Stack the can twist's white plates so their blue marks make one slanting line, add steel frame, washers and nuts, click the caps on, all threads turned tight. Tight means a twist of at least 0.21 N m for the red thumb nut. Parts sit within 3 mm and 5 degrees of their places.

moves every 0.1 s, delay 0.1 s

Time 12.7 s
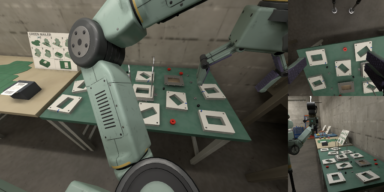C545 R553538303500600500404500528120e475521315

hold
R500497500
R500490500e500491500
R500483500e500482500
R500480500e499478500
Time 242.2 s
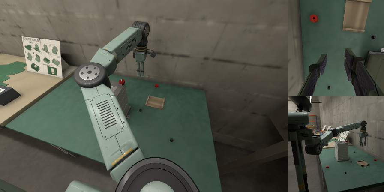C545 R500595404500600500482499402040e460551323

R541539525501492499500
R542540525501493500500
R540539524501493500500
R536539522501493500500
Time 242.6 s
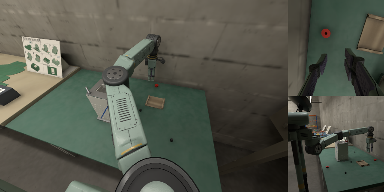C545 R518612415500600499493499400040e475559333

R528535518501495500500
R518528511501497500500
R507517505
R500507502
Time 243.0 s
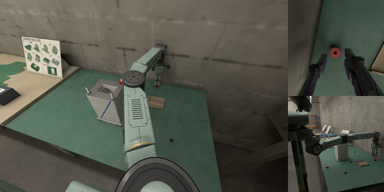C545 R528625421500600499500499400040e491567338

hold
hold
R500500500
hold
R500502500
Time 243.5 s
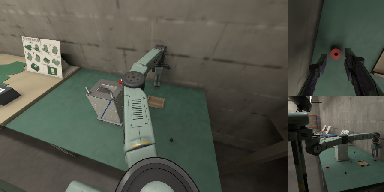C545 R528626421500600500500500400040e491568339

R500504500
R499508500
R499512500
R500513500
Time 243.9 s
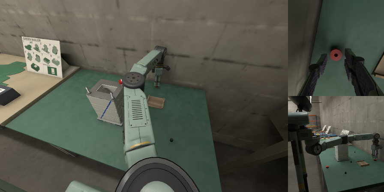C545 R528629421500600500500500400040e490569339

R501513500
R500509500
R500506500
R500503500501500500500
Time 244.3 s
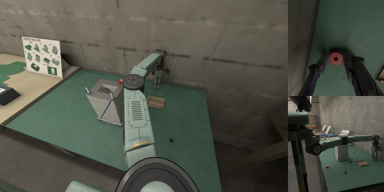C545 R528634421500600500500500400040e490571339

R500501500
hold
hold
R500500500500500500460
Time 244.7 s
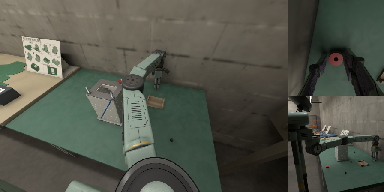C545 R528634421500600501500501400040e489572339

hold
hold
hold
hold
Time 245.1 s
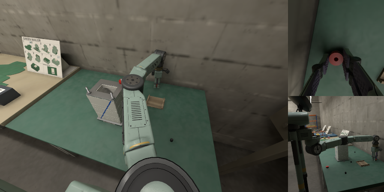C545 R528634421500600501500501400030e489572339

hold
hold
hold
hold
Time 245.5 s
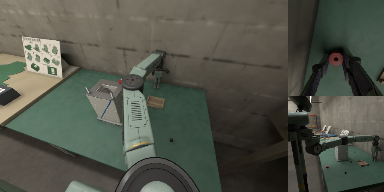C545 R528634421500600501500501400030e489572339

hold
R501496500
R500490500500499500500
R498480497500494500500
R495472493500488500500
R491465487499478500500
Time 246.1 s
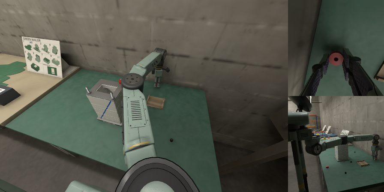C545 R528630420500600501503501400030e489569338

R487462483499469500500
R485462480499464500500
R484461479500462499500
R485460478499462499500
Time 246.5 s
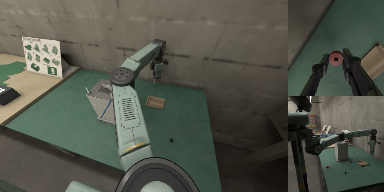C545 R523614414499600501543501410030e479560335

R485460478499462500500
R485461479499462500500
R484461479499462500500
R484460479499461500500
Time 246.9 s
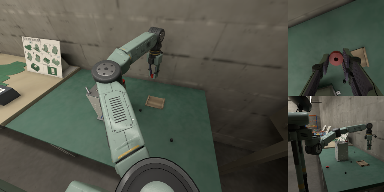C545 R516598405500600501584501446030e469550328

R485460479499461500500
R484461478499462500500
R484463477499462499500
R482467475500462500500
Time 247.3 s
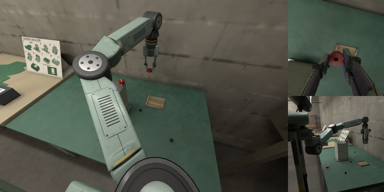C545 R510581396499600500600501499030e463540321

R481472474500462500500
R480477471499461500500e480489477
R477482469499461499500e476495476
R475489467499462499500e474497473
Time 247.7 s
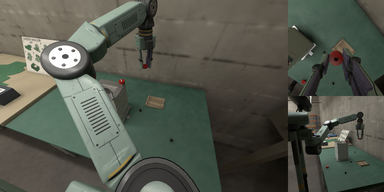C545 R502568385499600501585500553030e456531311

R474493465499462500500e472503473
R474497463499463500500e469512474
R473500462499462499500e469516474
R471501461499461499500e470517471
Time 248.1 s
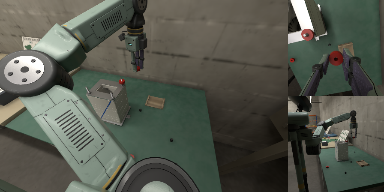C545 R491565370500600501544500590030e443532299

R471501461499461500500e473514468
R472500462498462500500e478507465
R472500462499462500500e481503460
R473500463499464499500e483503459
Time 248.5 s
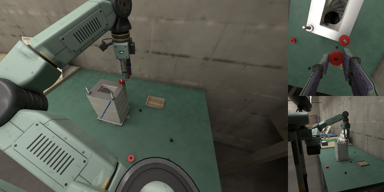C545 R480565353500600500489500599030e432538284

R476500467499467499500e487501461
R481501475499475500500
R488500484499484500500
R494500492499492500500
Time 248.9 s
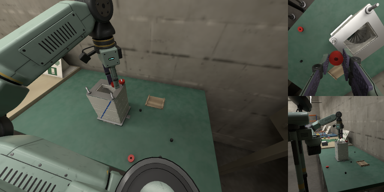C545 R470565340500600500445500583030e426538268

hold
hold
hold
R499501499
R497503498
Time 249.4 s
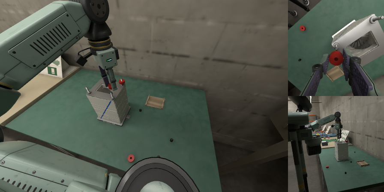C545 R468565338500600499439501579030e426537265

R495505497
R494507496501500500500
R495509497
R498510498e499499492
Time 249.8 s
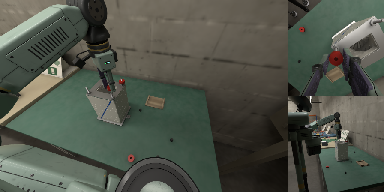C545 R466567336500600500439500579030e425539263

R500512500e500498494
R500513500
R500515501e498503496
R500513500e500499495
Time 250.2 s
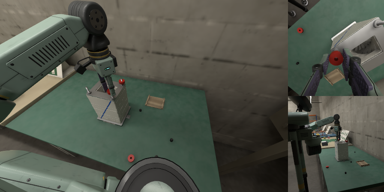C545 R466572336500600500439500579030e424539261

R500509500e501498497
R500506501
R500503501
hold
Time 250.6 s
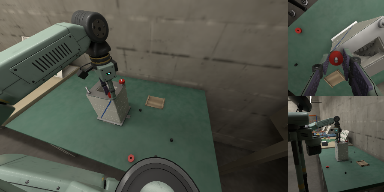C545 R466576336500600500439500579030e424539260

hold
R501502500500524500500e498505502
R501502500500549500500e496509504
R500502500500559500500e496510504
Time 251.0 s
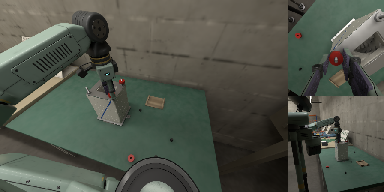C545 R466576336500600500459500591030e424540260

R500502500500560500500e497509503
R500502500500560500500e499503500
R500502500500561500500e500499498
R500502500500560500500e499502500
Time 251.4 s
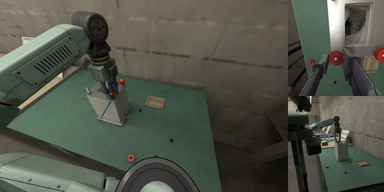C545 R465576336500600500543500590030e423543261

R500502500500560500500e499503500
R500502500500561500500e500500499
R500502500500561500500e500500499
R500502500500561500500e499503501
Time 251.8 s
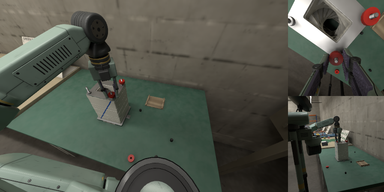C545 R465576336500600500597500525030e423542261

R500502500500561500500e499503501
R500502501500560500500e499503502
R500502501500561500500e499502500
R500502501500560501500e501498500
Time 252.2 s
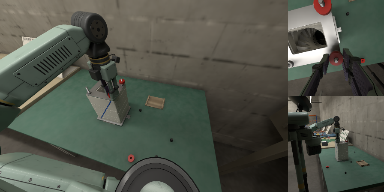C545 R465576336500600500581500441030e422543261

R500502501500560501500e500500500
R500502501500560500500e499502501
R500502501500561500500e500499499
R500502501500561500500e500499499
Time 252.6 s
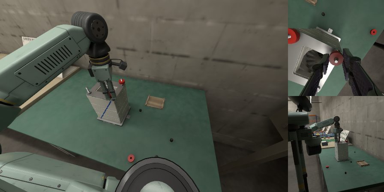C545 R465576336500600499508499400030e422543262

R500502501500561500500e499502500
R500502501500560500500e500500499
R500502501500560500500e499503501
R501502501501560500500e499505503
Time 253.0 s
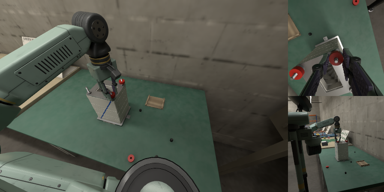C545 R465576336500600500428500431030e423543262

R501502501501560500500e500500499
R501502501500560500500e498507503
R501502500500557500500
R500502501500537500500
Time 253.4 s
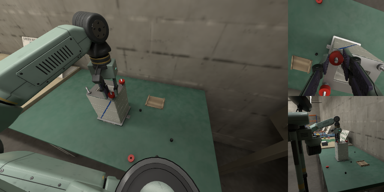C545 R465576336500600500401500510030e422544262

R500502501500514500500
hold
R500502501500501500500
hold
R500502501500500500510
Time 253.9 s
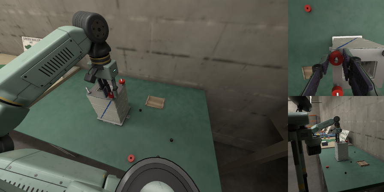C545 R465576336500600500405500532030e421548265

R500502501500500500507
hold
hold
R500500499501496500500
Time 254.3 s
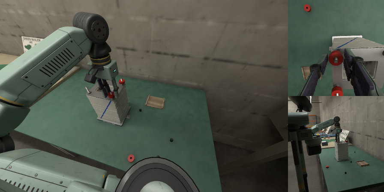C545 R465577336500600500405500532037e421548265

R500500500500476500500e503486491
R500500500500454500500
R499499500500443500500
R499500500501441500500e505485491
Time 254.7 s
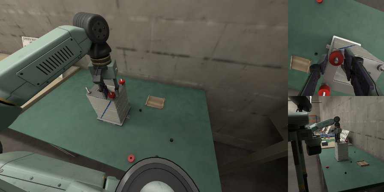C545 R465577336500600500401500488037e422543262

R499500500500440500500e501495496
R500500500500440499500e500500499
R500500500500441499500e500499498
R499500500500440500500e500499498
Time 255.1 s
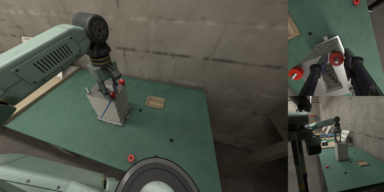C545 R465577336500600500445500416037e424539260

R499500499500441500500e499502500
R500500499500440500500e499502500
R500500499500440500500e500500499
R500500500500441500500e500500499
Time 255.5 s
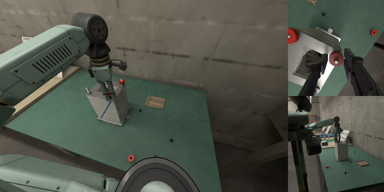C545 R465577336500600500530500404037e424540259

R500500500500441500500e500501500
R500500500500440500500e500500500
R501500499500440500500e500499499
R501500499500441500500e499501500
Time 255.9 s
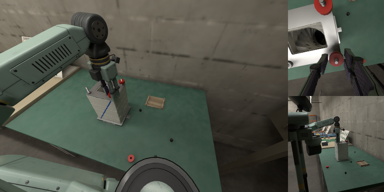C545 R465577336500600500592500461037e424539259

R500500500500440500500e500500500
R500500500500440500500e500500500
R501500500500441500500e500501500
R501500500500441500500e500500500
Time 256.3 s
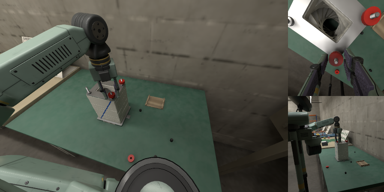C545 R465577336500600500589500546037e424539259

R500500500500441500500e500500500
R500500500500439500500e500500500
R501500501500441500500e500500501
R501500501500440500500e500499501
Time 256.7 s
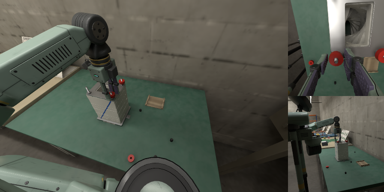C545 R466577336500600500523500597037e424539259

R500500501500440500500e499502502
R500500500500445500463e500500500
R500500501500464500500
R500500500500486500500
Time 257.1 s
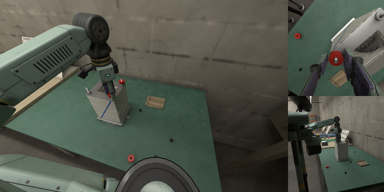C545 R466577336500600500445500583034e424539259

hold
hold
hold
R500500500500504500500
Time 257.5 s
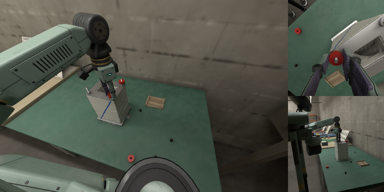C545 R466577336500600500441500580030e424538259

R500500500500524500500
R500500500500547500500e495512505
R499500500500559500500e496512505
R499500500500561500500e498506502
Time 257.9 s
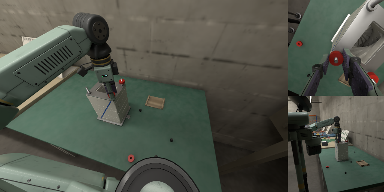C545 R466577336500600500482500598030e423541260

R499500500500560500500e500500499
R499500500500560500500e500500500
R499500500500561500500e499502501
R499500501500559500500e500499499
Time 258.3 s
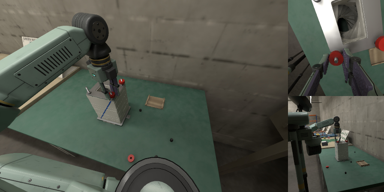C545 R466577335500600500564500577030e422543261

R499500501500561500500e501498499
R499500501500561500500e500501501
R499500501500561500500e500499500
R500500502500560500500e501496499
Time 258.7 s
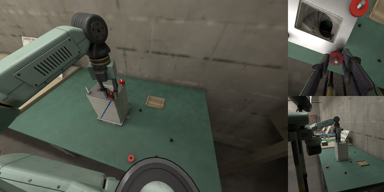C545 R465577335500600499600500499030e422543261

R500500502501561500500e500500501
R500500502501561500500e500501501
R500500502500561500500e501498500
R501500502500560500500e500499500
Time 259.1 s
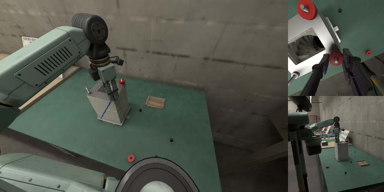C545 R465577336500600499562499422030e422543261

R501500502501560500500e500501501
R501500501500560500500e499502501
R501500501500560500500e499503502
R501500501500560500500e500500501
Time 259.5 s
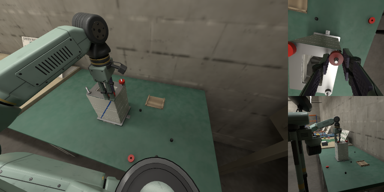C545 R465577336500600500479499402030e422543261

R501500501500560500500e501498499
R502500500500561500500e500500500
R501500500500560500500e500501502
R501500500500561500500e499502501
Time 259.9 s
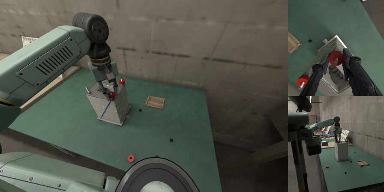C545 R465577336500600500411500454030e423543262

R501500500500560500500e498506503
R501500500500557500500
R501500500500535500500e497512507
R500500500500513500500
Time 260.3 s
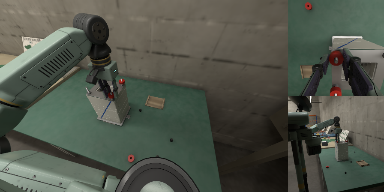C545 R466577336500600500406500534030e421547264

hold
hold
R500500500500500500510
R500500500500500500507
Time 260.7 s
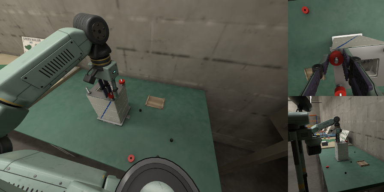C545 R466577336500600500408500539030e421548264

hold
hold
R500500500500496500500
R500500500500475500500
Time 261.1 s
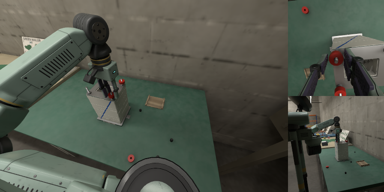C545 R466577336500600500408500538037e421548264

R499500500500453500500e506478487
R499500500500442500500
R500500500500440500500e505485492
R499500500500440500500e501497498
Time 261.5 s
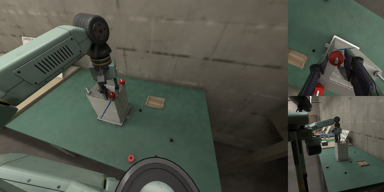C545 R465577336499600500404499472037e423540260

R499500500500440499500e499502500
R500500500501440499500e499502499
R500500499501439500500e500500499
R500500499500441500500e500500499
